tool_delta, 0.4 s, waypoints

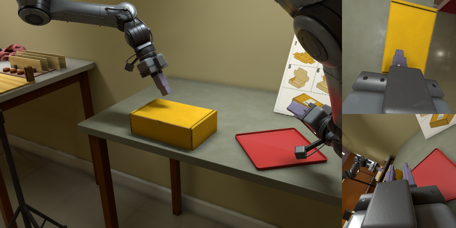R 318 385 851, -26 4 96, 67 72 15, 23. L -38 403 1096, 41 86 -29, -57 0 -82, 0. Base. Camera 532, -2 41 91, 100 5 0

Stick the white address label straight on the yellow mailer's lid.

R502518438488523525500 L500500500 B500500500
